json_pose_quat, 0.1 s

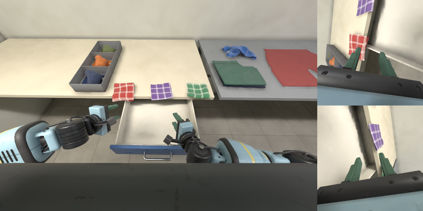R 437 -79 860, 89 25 -39, 41 -1 91, 44. L 458 201 897, 76 -27 -59, -62 0 -79, 46. Base. Head 0 54. Camera 163 0 1352, 59 0 -81, 0 -100 0
{"right": {"position": [0.437, -0.079, 0.860], "rotation": [0.307, 0.543, 0.635, 0.457], "gripper": 0.044}, "left": {"position": [0.458, 0.201, 0.897], "rotation": [0.220, -0.588, 0.671, -0.394], "gripper": 0.046}, "base": [0.000, 0.000, 0.000], "head": [0.001, 0.940]}

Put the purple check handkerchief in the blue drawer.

{"right": {"position": [0.448, -0.080, 0.857], "rotation": [0.317, 0.540, 0.632, 0.457]}, "left": {"position": [0.471, 0.174, 0.891], "rotation": [0.242, -0.575, 0.666, -0.409], "gripper": 0.045}}
